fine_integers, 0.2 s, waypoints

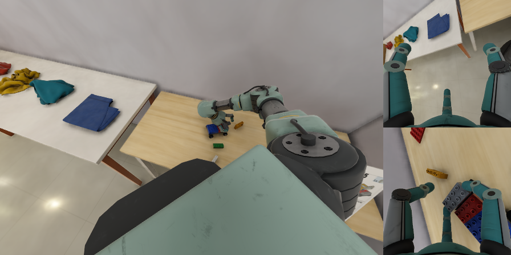R 395 -501 76, -24 -64 -73, 25 69 -68, 64, tips 0 -37 146, 36 20 147, -36 20 147. L 347 465 495, 66 -35 -66, -56 -82 -12, 142, tips 0 82 147, 71 -41 147, -71 -41 147. Base. Head -32 55. Camera 85 -37 757, 49 -30 -82, -53 -85 0
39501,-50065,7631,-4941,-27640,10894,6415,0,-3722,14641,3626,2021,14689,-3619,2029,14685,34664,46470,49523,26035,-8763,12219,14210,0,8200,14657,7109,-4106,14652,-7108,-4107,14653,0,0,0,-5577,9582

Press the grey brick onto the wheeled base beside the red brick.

39644,-49820,7198,-4931,-27834,10367,4903,0,-3707,14713,-973,1520,12789,876,1487,12884,34641,46457,49544,26034,-8764,12219,14210,0,8202,14656,7109,-4107,14652,-7109,-4108,14652,8,4,0,-5584,9581
